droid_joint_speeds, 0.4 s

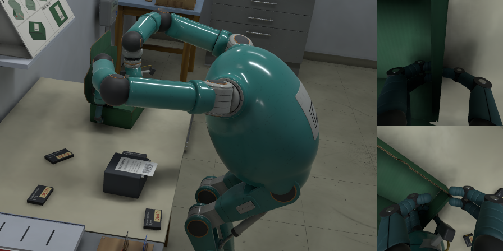R joints 135 30 -77 94 108 -90 -38, 413 88 93, -9 -1 -100, -65 76 5, 30, tips 0 -24 130, 12 23 130, -12 23 131. L joints 120 64 -83 106 -82 77 158, 517 117 14, 0 -10 -99, -1 99 -10, 4, tips 0 10 128, 12 -11 130, -12 -11 129. Torso joints 293. Base. Camera -104 1819 972, 15 -87 -46, -97 -23 11

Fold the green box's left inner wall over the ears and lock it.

[-0.10, -0.05, -0.05, -0.11, -0.11, 0.04, -0.17, 0.76, 0.000, 0.000, 0.000, 0.000, 0.000, 0.000, 0.000, 0.000, 0.000, 0.00, 0.00, 0.00, 0.00, 0.00, 0.00, 0.00, 1.00, 0.000, 0.000, 0.000, 0.000, 0.000, 0.000, 0.000, 0.000, 0.000, 0.000, 0.000, 0.000, 0.000]
